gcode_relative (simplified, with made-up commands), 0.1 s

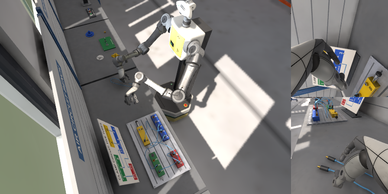R 596 -34 47, -46 29 -84, 53 85 0, 15, tips 16 29 122, 17 73 124, 7 47 80, -11 43 71. L 695 339 226, 8 70 -71, -99 12 0, 15, tips 16 -29 122, 18 -73 123, 7 -47 80, -11 -43 72. Base. Camera 886 1014 1406, -23 -49 -84, -91 41 0

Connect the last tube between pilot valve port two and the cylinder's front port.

T1 G91 G1 X0.0 Y0.0 Z0.0 A0.0 B0.0 C0.0 S14.9
T2 G91 G1 X0.0 Y0.0 Z0.0 A0.0 B0.0 C0.0 S15.4
